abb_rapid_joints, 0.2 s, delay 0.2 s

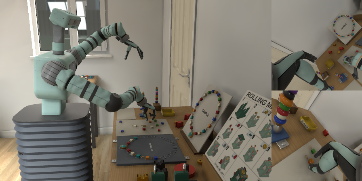R joints 64 19 -65 80 51 -86 93, 547 27 26, 0 0 -100, 99 11 0, 13, tips 13 21 104, 13 58 105, 5 37 62. L joints 119 70 -78 116 118 -100 105, 457 135 392, 0 0 -100, -100 0 0, 81, tips 13 10 103, 18 -89 104, 3 -90 105. Torso joints 269. Base. Camera 352 -1386 567, 7 97 -24, 100 -8 -1
T_ROB_R: MoveAbsJ [64.4,18.7,-65.1,79.8,51.1,-86.3,93.3], vmax, fine, tool0;
T_ROB_R: g_MoveTo 13.1;
T_ROB_R: Set_thumb [12.6,21.4,104.3];
T_ROB_R: Set_index [12.6,57.5,105.2];
T_ROB_R: Set_middle [5.1,36.8,61.9];
T_ROB_L: MoveAbsJ [119.2,69.8,-78.1,116.5,118.5,-99.7,105.1], vmax, fine, tool0;
T_ROB_L: g_MoveTo 80.6;
T_ROB_L: Set_thumb [12.7,10.3,103.3];
T_ROB_L: Set_index [17.8,-89.0,104.3];
T_ROB_L: Set_middle [3.4,-89.5,105.2];
Set_torso [268.6];
Set_base [0.0,0.0,0.0];

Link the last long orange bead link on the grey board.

T_ROB_R: MoveAbsJ [63.6,18.1,-65.8,78.1,49.5,-84.1,92.6], vmax, fine, tool0;
T_ROB_R: g_MoveTo 12.7;
T_ROB_R: Set_thumb [12.2,21.3,104.3];
T_ROB_R: Set_index [12.5,57.4,105.1];
T_ROB_R: Set_middle [4.9,37.0,61.4];
